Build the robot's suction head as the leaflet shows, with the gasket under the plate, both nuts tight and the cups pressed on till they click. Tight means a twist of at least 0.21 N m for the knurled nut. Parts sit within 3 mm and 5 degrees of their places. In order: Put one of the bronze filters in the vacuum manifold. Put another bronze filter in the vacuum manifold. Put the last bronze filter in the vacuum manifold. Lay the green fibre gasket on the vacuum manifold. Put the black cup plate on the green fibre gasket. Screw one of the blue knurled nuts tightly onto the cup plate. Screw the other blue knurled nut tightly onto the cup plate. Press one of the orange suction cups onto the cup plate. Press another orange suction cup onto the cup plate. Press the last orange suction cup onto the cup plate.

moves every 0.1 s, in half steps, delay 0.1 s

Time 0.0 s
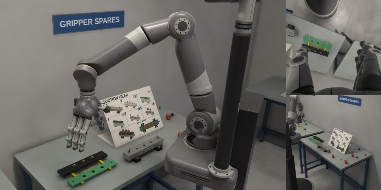C522 R449654516500600500454500411152t500408676i530590678m500590678r470590678e537540527

hold
Ri500503499r500503499
Ri500513494r500513494
Ri500520490r500520490
Ri500528482r500528482
Ri500522485r500522485
Ri500515489r500515489
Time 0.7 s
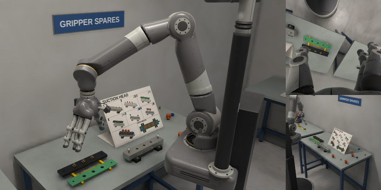C522 R449654516500600500454500411152t500407676i530613666m500590678r470613666e537540527

Ri500507494r500507494
hold
Ri500501499r500501499
Ri500505496r500505496 B500500498
Ri500505496r500505496 B500500493
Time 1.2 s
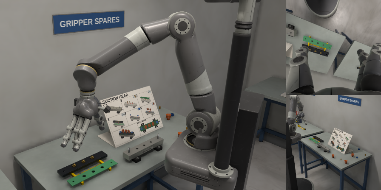C522 R449654516500600500454500411152t500407676i530622659m500590678r470622659e537540527

Ri500503497r500503497 B500500486
B500500479
R500500502 B500500472
Ri500503497r500503497 B500500465
B500500459
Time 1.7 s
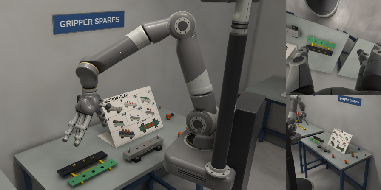C522 R450654526500600500448500415152t500407676i530622659m500590678r470622659e538540529

R502500502 B500500453
B500500448
B500500442
B500500437
B500500434
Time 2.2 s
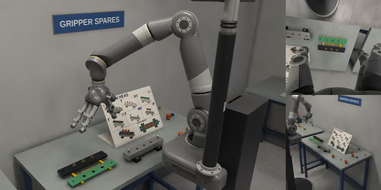C522 R456654552500600500432500427152t500407676i530623659m500590678r470623659e542540537

B500500430
B500500426
R500500502 B500500423
B500500421
B500500419
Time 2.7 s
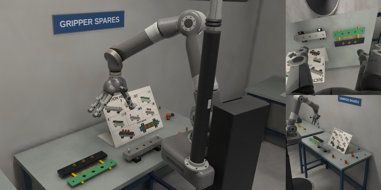C522 R473654585500600500414500449152t500407676i530623659m500590678r470623659e552540546

R502498500 B500500418
B500500417
B500500417
B500500418
B500500420
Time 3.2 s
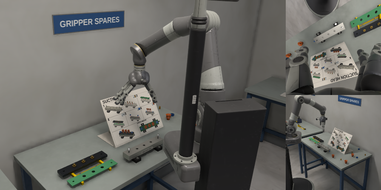C522 R506654617500600500402500482152t500407676i530623659m500590678r470623659e568540554

B500500422
B500500424
B500500427
B500500430
B500500434
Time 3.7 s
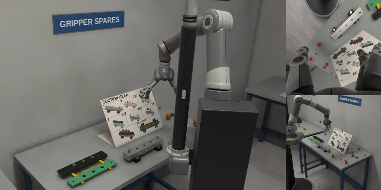C522 R537654633500600500400500508152t500407676i530623659m500590678r470623659e579540556

B500500440
R498500498 B500500444
B500500450
B500500456
B500500462
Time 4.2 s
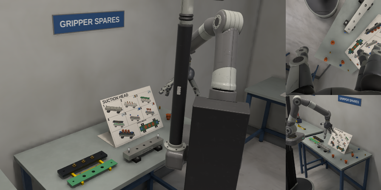C522 R565654639500600500404500529152t500407676i530623659m500590678r470623659e589540555

B500500468
R498500500 B500500474
B500500481
B500500488
R498500500
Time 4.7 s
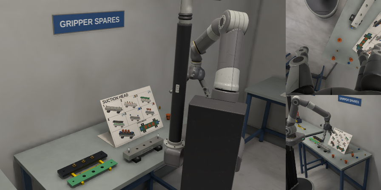C522 R578654640500600500408500539152t500407676i530623659m500590678r470623659e595540554

B505500499
B515500501
B526500501
B536500500
B545500500
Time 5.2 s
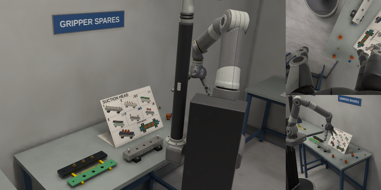C522 R583654650500600500408500540152t500407676i530623659m500590678r470623659e599540563

B553500501
B559500501
B563500500
B565500500
B564500500
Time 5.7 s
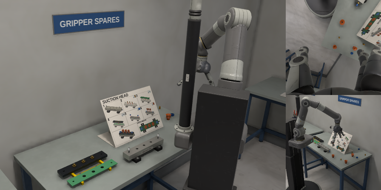C522 R594654677500600500408500539152t500407676i530623659m500590678r470623659e609540587

B562500500
B559500500
B552500500
B544500500
B535500500
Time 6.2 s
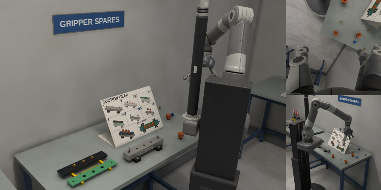C522 R607654707500600500408500539152t500407676i530623659m500590678r470623659e622540617

B525500500
B513500500
B504500502
B500500509
B500500519
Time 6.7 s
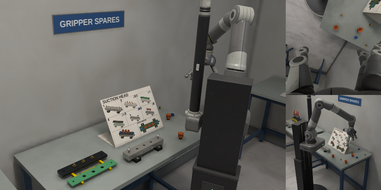C522 R610654715500600500408500539152t500407676i530623659m500590678r470623659e627540628

B500500529
R498500502 B500500539
B499500548
B499500556
B500500562
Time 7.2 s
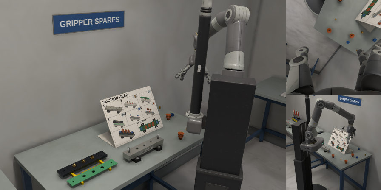C522 R588654712500600500403500523152t500407676i530623659m500590678r470623659e619540630

B500500568
R500500500 B500500572
R498500498 B500500576
B500500578
R500500500 B500500578
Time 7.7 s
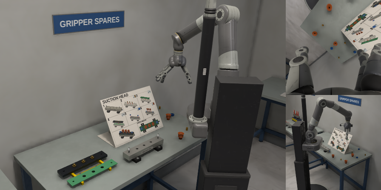C522 R552654700500600500400500495152t500407676i530623659m500590678r470623659e606540630

B500500577
B500500575
B500500571
B500500566
B500500560
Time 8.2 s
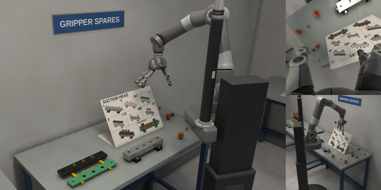C522 R522654679500600500405500467152t500407676i530623659m500590678r470623659e593540626

B500500553
B500500544
R502500502 B500500535
B500500525
B500500516
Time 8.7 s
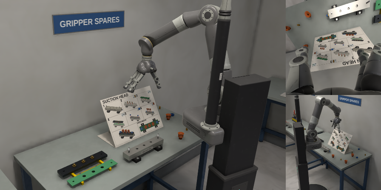C522 R509654664500600500411500453152t500407676i530623659m500590678r470623659e587540623

R502500502
hold
hold
hold
hold
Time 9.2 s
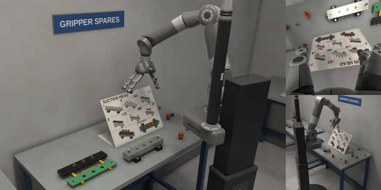C522 R507654663500600500412500452152t500407676i530623659m500590678r470623659e586540622

R509482529502502502500t500505500i500502498m500495500r500502498
R520466560504506504500t500512500m500488500
R527472583503510506500
R531488598503510506500t500510499m500490499
R531500604505510507500t500508499m500489499
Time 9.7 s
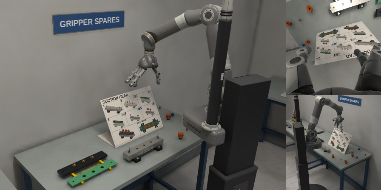C522 R513649680496600503410497457135t500419676i530622660m500577678r470622660e589540624

R531502604507510507500t500507500m500489500
R533504602507510507500t500507500m500488500
R533508602505510507500t500507500m500487500
R531514602508510505500t500507500m500488500
R531518602508510505500t500508500m500488500
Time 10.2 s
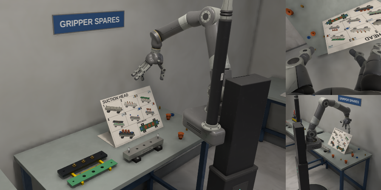C522 R521650706491599508407494465109t500429676i530622660m500561678r470622660e590543633

R529524598507508507500t500508499m500488500
R529532598508508505500t500509499m500488500
R528542594506508505500t500509500m500488500
R526550589506506505500t500510500m500488500
R525560585506506505500t500510500m500488500
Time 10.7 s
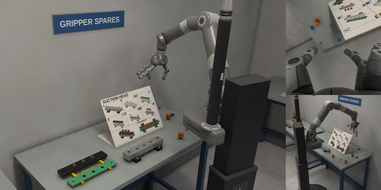C522 R529659733487598513404491472081t500440676i530622660m500544678r470622660e590551648

R525568579506506503500t500510500m500488500
R522576571506504503500t500511500m500495500
R517582564t500512500m500495500
R516588558t500512500
R514594554t500512500
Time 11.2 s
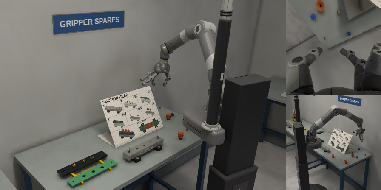C522 R535680754486598516404490475054t500454676i530622660m500532678r470622660e590566665

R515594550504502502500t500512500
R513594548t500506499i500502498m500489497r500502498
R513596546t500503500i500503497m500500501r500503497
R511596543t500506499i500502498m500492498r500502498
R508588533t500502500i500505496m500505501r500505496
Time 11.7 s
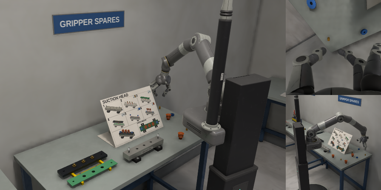C522 R539706768486598517403490476037t500466676i530621661m500526677r470621661e589586680

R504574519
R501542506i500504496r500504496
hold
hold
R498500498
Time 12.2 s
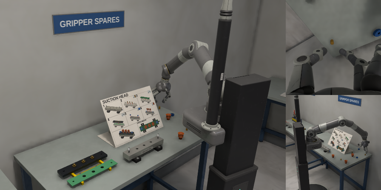C522 R540719772485597518403490476038t500468675i530625657m500529678r470625657e588598686

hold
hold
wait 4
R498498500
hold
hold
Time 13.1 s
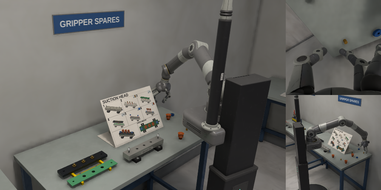C522 R540719772485597518403490476038t500468675i530625657m500529678r470625657e588598686

hold
R471494491500478500500
R442488482500456500500
R438498481500454500500
R451510485500462500500
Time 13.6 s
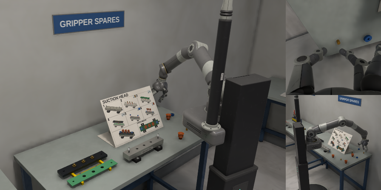C522 R532718769482597514411490456038t500468675i530625656m500529678r470625656e587599686

R475508491500480500500
R492502499500494500500
hold
hold
hold
R498500498
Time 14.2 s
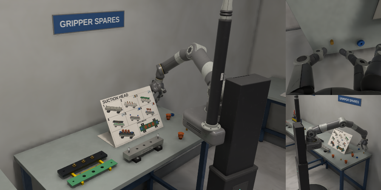C522 R527719768480597512418490444038t500468675i530625656m500529678r470625656e586603687

hold
R500500500
hold
R502498500
R502502500t500503500m500497500
